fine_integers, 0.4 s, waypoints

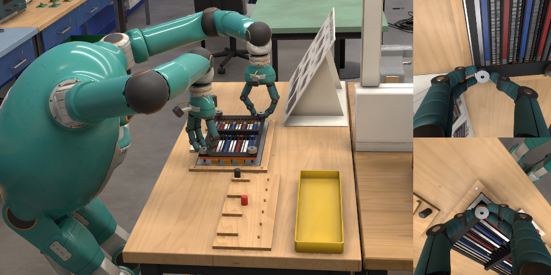R 391 -165 54, 0 0 -100, -65 76 0, 24, tips 0 -24 145, 12 17 147, -12 17 147. L 539 92 53, 0 1 -100, -98 22 0, 23, tips 0 23 145, 12 -18 146, -12 -16 146. Base. Camera 576 -1830 779, -10 92 -39, 100 8 -6
39103,-16531,5415,10933,-29426,-34,2395,0,-2396,14518,1151,1710,14693,-1152,1708,14679,53938,9161,5321,-19600,24486,75,2314,0,2325,14478,1152,-1769,14644,-1151,-1629,14641,0,0,0

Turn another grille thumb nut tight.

39055,-16534,5359,23038,-21281,-9,2856,0,-2278,14518,1151,2347,14594,-1152,2276,14634,53934,9209,5330,-28533,13020,-5,2148,0,2051,14466,1152,-2046,14641,-1151,-1821,14583,6,6,2
